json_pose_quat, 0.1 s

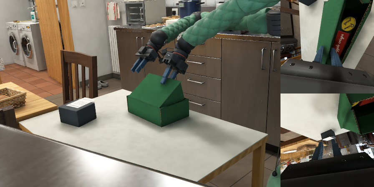R 760 -558 163, 79 10 -60, -8 99 7, 27. L 755 -323 142, 63 4 -77, -77 -5 -64, 25. Camera 1503 698 529, -49 -81 -32, -84 54 -8
{"right": {"position": [0.760, -0.558, 0.163], "rotation": [0.443, -0.020, 0.895, 0.048], "gripper": 0.027}, "left": {"position": [0.755, -0.323, 0.142], "rotation": [0.246, -0.688, 0.642, -0.232], "gripper": 0.025}}

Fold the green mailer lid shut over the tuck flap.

{"right": {"position": [0.769, -0.578, 0.172], "rotation": [0.387, -0.023, 0.921, 0.048]}, "left": {"position": [0.744, -0.325, 0.121], "rotation": [0.286, -0.675, 0.626, -0.266], "gripper": 0.029}}
